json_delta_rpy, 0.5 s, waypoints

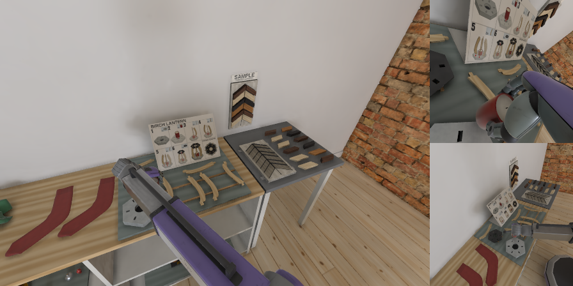R 754 120 126, 0 0 -100, 42 -91 0, 49, tips 16 15 122, 21 77 123, 4 80 123, -12 73 120, -28 74 107. Base. Head -27 37. Camera 34 132 869, 71 -37 -60, -46 -89 0

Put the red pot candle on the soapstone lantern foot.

{"arm": {"position": {"x": -47.0, "y": 90.5, "z": -8.2}, "rotation": {"roll": 0.3, "pitch": 0.3, "yaw": 0.0}, "grip": 0.36, "thumb": {"thumb_x": 0.8, "thumb_y": 18.8, "thumb_z": -3.5}, "index": {"index_x": 0.0, "index_y": -9.2, "index_z": -0.7}, "middle": {"middle_x": 0.5, "middle_y": -8.7, "middle_z": -1.5}, "ring": {"ring_x": 0.1, "ring_y": -0.8, "ring_z": -0.1}}}
